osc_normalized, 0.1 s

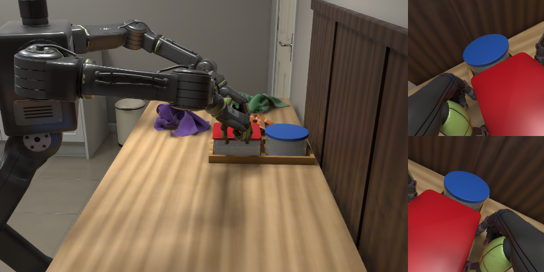R 577 47 80, 10 26 -96, 95 -31 2, 32, tips 14 14 124, 15 79 125, 6 43 74, -10 40 66, -21 39 59. L 625 197 82, -5 -24 -97, -95 30 -2, 32, tips 15 -14 124, 15 -79 125, 6 -43 75, -10 -40 66, -22 -39 59. Base. Camera 159 -1147 591, 23 90 -37, 97 -25 0

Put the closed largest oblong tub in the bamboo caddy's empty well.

[0.000, -0.006, 0.001, 0.000, 0.000, 0.000, 0.35, 0.000, 0.000, 0.000, 0.000, 0.000, 0.000, 0.000, 0.000, 0.000, 0.000, 0.000, 0.000, 0.000, 0.000, 0.000, 0.000, 0.000, 0.000, 0.000, 0.000, 0.000, 0.35, 0.000, 0.000, 0.000, 0.000, 0.000, 0.000, 0.000, 0.000, 0.000, 0.000, 0.000, 0.000, 0.000, 0.000, 0.000, 0.000, 0.000, 0.000]
